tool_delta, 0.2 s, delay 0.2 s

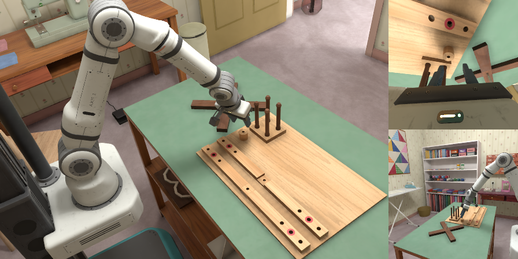R 54 794 930, 24 92 32, -80 -1 60, 46. Base. Camera 873, -9 65 75, 99 14 0

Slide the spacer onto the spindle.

R511491505501501501500 B500500500
